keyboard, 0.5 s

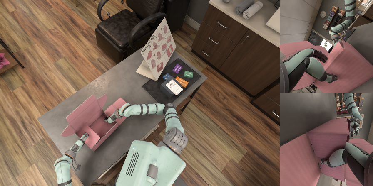R -172 1229 435, -45 79 41, -68 0 -74, 0, tips 13 36 104, 17 45 105, 1 44 105. L -298 1172 269, 20 76 61, -41 63 -65, 53, tips 13 -8 105, 17 -74 106, 4 -74 106. Base. Camera 1252, 4 89 46, 100 -4 0

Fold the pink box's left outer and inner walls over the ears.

R> thumb -1 0 1 L> a3 f28 s5 k15 q1 j10 x38 thumb 1 -6 -2 index 0 10 -3 middle 0 11 -1
